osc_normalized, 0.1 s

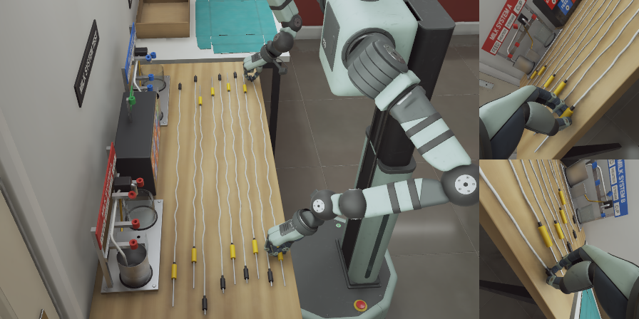R 280 -427 13, 2 -34 -94, 100 1 2, 1, tips 13 29 105, 16 48 105, 5 37 55, -8 32 49. L 276 357 12, -1 2 -100, -100 0 1, 8, tips 13 -29 104, 20 -49 105, 6 -49 106, -9 -36 47. Base. Camera 437 1112 1039, -6 -73 -68, -100 7 1

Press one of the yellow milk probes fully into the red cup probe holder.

[0.000, 0.000, 0.000, 0.000, 0.000, 0.000, 1.00, 0.000, 0.000, 0.000, 0.000, 0.000, 0.000, 0.000, 0.000, 0.000, 0.000, 0.000, 0.000, 0.000, 0.000, 0.000, 0.000, 0.000, 0.000, 1.00, 0.000, 0.000, 0.000, 0.000, 0.000, 0.000, 0.000, 0.000, 0.000, 0.000, 0.000, 0.000, 0.000, 0.000, 0.000]
